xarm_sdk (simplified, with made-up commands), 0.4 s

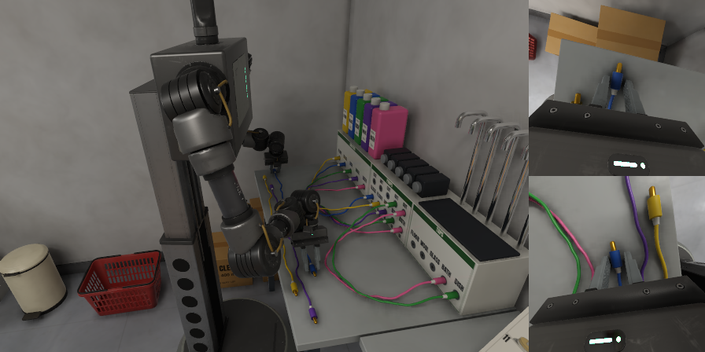R 332 -147 17, 10 -41 -91, -97 -23 0, 26. L 174 526 17, -10 41 -91, 97 23 -1, 26. Base. Camera 293 -913 745, -11 88 -46, 99 9 -6
right.set_servo_cartesian([332.0, -146.7, 17.1, -179.8, -25.0, -76.9])
right.set_gripper_position(203)
left.set_servo_cartesian([173.6, 525.6, 17.4, -179.7, -24.9, 102.9])
left.set_gripper_position(202)
base.move(0.0, 0.0, 0.0)

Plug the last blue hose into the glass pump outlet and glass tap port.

right.set_servo_cartesian([332.2, -145.7, 16.7, -179.8, -25.1, -76.9])
right.set_gripper_position(2)
left.set_servo_cartesian([172.9, 526.0, 17.3, -179.7, -24.8, 102.9])
left.set_gripper_position(1)
base.move(-0.1, 0.0, 0.0)
